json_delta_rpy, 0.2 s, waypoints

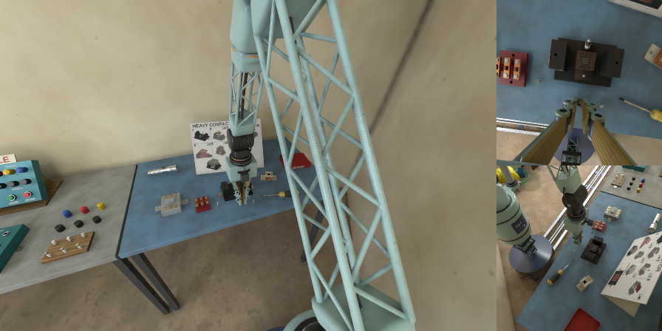R 637 2 46, 0 0 -100, -3 -100 0, 12. Base. Head -20 38. Camera 61 180 725, 74 -27 -61, -34 -94 0

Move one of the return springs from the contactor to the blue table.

{"arm": {"position": {"x": 0.0, "y": 0.0, "z": -7.0}, "rotation": {"roll": 0.0, "pitch": -0.3, "yaw": 0.0}, "grip": 0.00}, "base": {"forward": 0.0, "left": 0.1, "turn_left": 0.0}}
